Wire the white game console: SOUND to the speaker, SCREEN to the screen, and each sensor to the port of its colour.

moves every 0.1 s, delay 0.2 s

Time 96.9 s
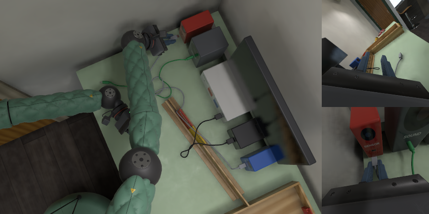C582 R519830368570565531541500409015e491735237 L493808260562497421459584464034e344769268

R500495495
R500495495500499500500
R501495495500498500500
R502495495
R504496496
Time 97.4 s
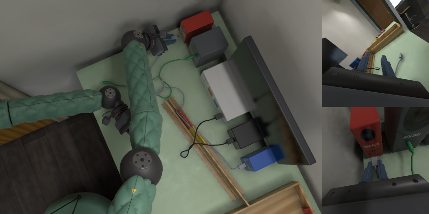C582 R520829368570564532542500409015e492735237 L493808260562497421459584464034e344769268

R504497497
R504497498
R505495498
R505495497
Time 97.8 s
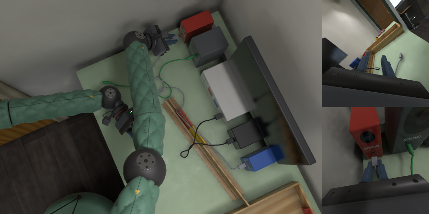C582 R521829368569565533543500410015e492735237 L493808260562497421459584464034e344769268

R506495496
R505495495
R505495494
hold
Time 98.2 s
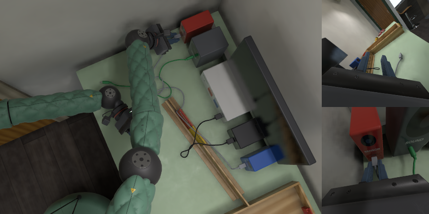C582 R523829369569565532543500410015e490735237 L493808260562497421459584464034e344769268

hold
hold
R504495493
R506495493
hold
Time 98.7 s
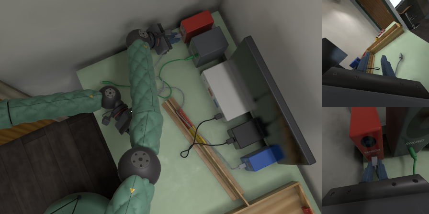C582 R523829369569565533543500410015e490735237 L493808260562497421459584464034e344769268

hold
R505495493
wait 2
R506495493
R507494493
